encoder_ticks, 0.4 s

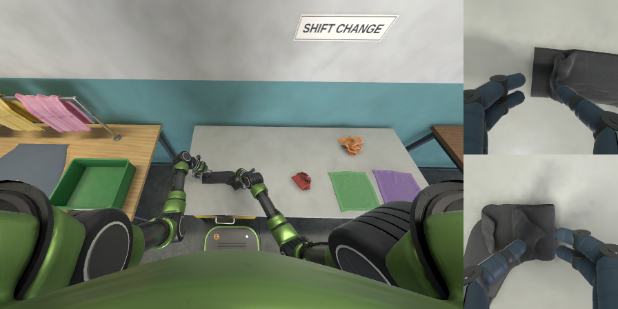R joints -22 -9 89 16 -37 156, 438 -56 856, 6 4 -100, -81 -59 -7, 34, tips 0 -26 146, 12 25 146, -12 25 147. L joints 5 5 75 40 -83 83, 484 188 858, 0 0 -100, 8 -100 0, 36, tips 0 27 145, 12 -26 146, -12 -26 146. Torso joints 807. Base. Head 0 60. Camera 100 0 1796, 50 0 -87, 0 -100 0
1801,1944,3059,2235,1623,3827,34,0,-26,146,12,25,146,-12,25,147,2109,2100,2907,2506,1105,2989,36,0,27,145,12,-26,146,-12,-26,146,807,0,0,2048,2048,2731

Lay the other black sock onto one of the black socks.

1804,1950,2988,2276,1703,3783,34,0,-26,146,12,25,146,-12,26,146,2109,2101,2906,2506,1105,2989,36,0,28,145,12,-27,146,-12,-26,146,807,0,0,2048,2047,2731
